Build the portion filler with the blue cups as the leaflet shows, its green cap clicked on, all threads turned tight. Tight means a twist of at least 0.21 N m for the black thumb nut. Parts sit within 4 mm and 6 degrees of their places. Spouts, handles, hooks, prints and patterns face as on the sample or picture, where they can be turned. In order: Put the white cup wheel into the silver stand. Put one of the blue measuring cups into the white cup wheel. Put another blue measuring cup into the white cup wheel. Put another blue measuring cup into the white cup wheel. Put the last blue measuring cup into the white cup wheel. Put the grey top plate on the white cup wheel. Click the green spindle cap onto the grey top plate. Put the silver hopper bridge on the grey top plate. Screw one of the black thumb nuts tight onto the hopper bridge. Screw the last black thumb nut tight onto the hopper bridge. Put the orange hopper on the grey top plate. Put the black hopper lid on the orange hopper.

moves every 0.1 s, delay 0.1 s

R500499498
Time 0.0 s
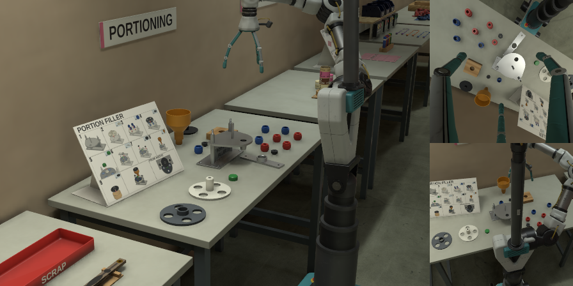C520 R536630837500600500450500413175t500404700i583548700m417548700e621575859

R499502494500499500500t500506500i495497500m505497500
R496508487500497500500t500512500i490494500m510494500
R492517475500494500500t500511500i490494500m510494500
R487526463500491500500t500511500i491495500m509495500
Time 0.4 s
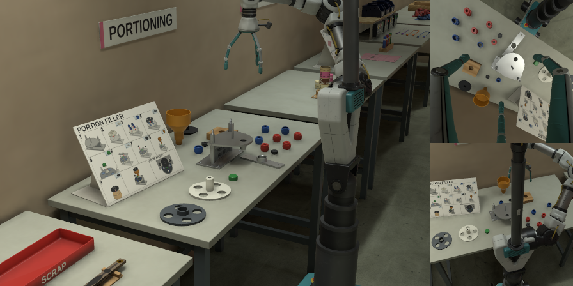C520 R536631835500600500452500412160t500414700i575543700m425543700e620575859

R483533454500489500500t500511500i490495500m510495500
R480537448500487500500t500511500i491495500m509495500
R479539446500487500500t500511500i491495500m509495500
R479540445500486500500t500511500i491494500m509494500e464502487
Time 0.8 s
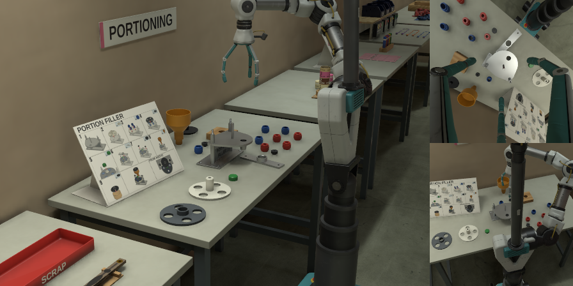C520 R529644819500600500464500407128t500430700i561536700m439536700e610576856

R480540445500487501500t500511500i491494500m509494500
R480541445500486501500t500511500i490494500m510494500
R480540445500486501500t500511500i490495500m510495500
R480541445499486500500t500511500i490495500m510495500
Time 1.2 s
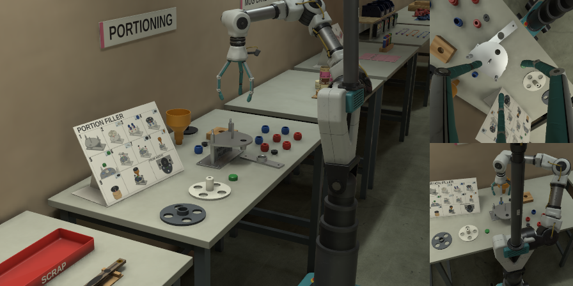C520 R523655804500600501477501403102t500444700i550529700m450529700e600576852

R480540445499487500500t500512500i490494500m510494500
R480540445499487500500t500512500i490494500m510494500
R480540446500487501500t500504499i495497499m505497499
R480540445500486501500t500516497i479488496m521488496
